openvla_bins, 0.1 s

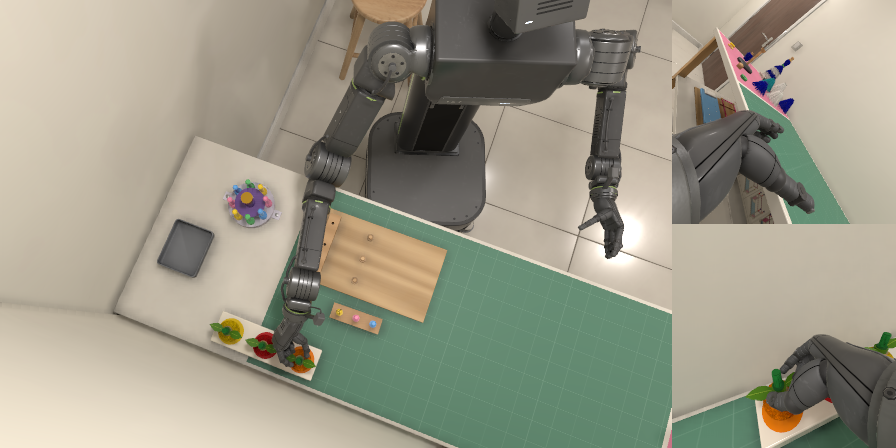R -90 321 1262, 35 76 54, -87 48 -11, 17, tips 12 18 105, 12 60 105, 6 36 60, -8 35 53, -18 33 49. L 649 40 1318, -67 70 -25, -74 -67 8, 81, tips 13 10 103, 18 -89 104, 3 -89 105, -11 -90 102, -24 -88 86. Base. Camera 1384, -2 -21 -98

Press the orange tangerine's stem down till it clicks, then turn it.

126 122 120 128 128 128 56 128 128 128 128 128 128 128 128 128 128 128 128 128 128 128 128 128 128 128 128 128 255 128 128 128 128 128 128 128 128 128 128 128 128 128 128 128 128 128 128
